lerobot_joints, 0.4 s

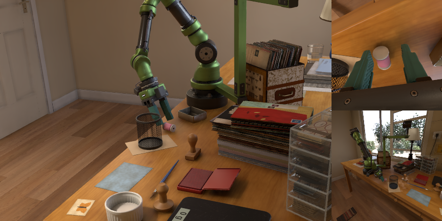R joints 24 30 46 130 -3 39 -119, 249 167 34, -22 37 -90, -86 -51 0, 47. Camera 696 1487 600, -30 -88 -36, -94 35 -6
{"j1.pos": 24.4, "j2.pos": 29.8, "j3.pos": 45.6, "j4.pos": 130.5, "j5.pos": -2.8, "j6.pos": 39.3, "j7.pos": -118.9, "grip.pos": 51}

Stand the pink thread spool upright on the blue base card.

{"j1.pos": -8.3, "j2.pos": 14.4, "j3.pos": 32.4, "j4.pos": 130.6, "j5.pos": -27.8, "j6.pos": 45.4, "j7.pos": -79.7, "grip.pos": 51}
